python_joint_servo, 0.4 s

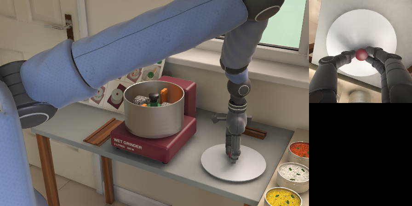R joints 41 125 -87 107 -46 14 110, 150 -912 44, -1 0 -100, 85 -53 -1, 25, tips 0 -24 176, 15 23 177, -15 25 178. Torso joints 599. Base. Camera -814 -158 867, 81 -38 -46, -43 -90 -2
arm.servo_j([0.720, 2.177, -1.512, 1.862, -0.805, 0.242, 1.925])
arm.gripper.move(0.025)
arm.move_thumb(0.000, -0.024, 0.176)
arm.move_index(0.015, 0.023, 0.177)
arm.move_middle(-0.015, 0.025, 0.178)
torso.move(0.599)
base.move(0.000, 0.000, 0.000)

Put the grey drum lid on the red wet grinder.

arm.servo_j([0.715, 2.185, -1.497, 1.865, -0.815, 0.251, 1.922])
arm.gripper.move(0.010)
arm.move_thumb(0.000, -0.008, 0.170)
arm.move_index(0.015, 0.010, 0.173)
arm.move_middle(-0.015, 0.008, 0.173)
